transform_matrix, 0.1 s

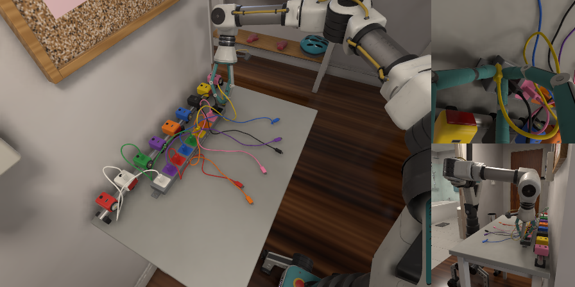R 613 -426 50, -12 43 -90, -1 90 43, 3, tips 0 -16 198, 5 0 199, -3 0 199. Base. Camera 277 201 681, 32 -53 -79, -88 -47 -4
matrix: -0.993 -0.006 -0.120 0.613 -0.057 0.901 0.429 -0.426 0.106 0.433 -0.895 0.050; gripper: 0.003; thumb: 0.000 -0.016 0.198; index: 0.005 0.000 0.199; middle: -0.003 0.000 0.199
base: 0.000 0.000 0.000

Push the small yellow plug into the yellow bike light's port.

matrix: -0.989 0.141 -0.042 0.613 0.110 0.900 0.422 -0.435 0.097 0.412 -0.906 0.068; gripper: 0.018; thumb: 0.000 0.000 0.192; index: -0.019 -0.012 0.187; middle: 0.020 -0.012 0.187
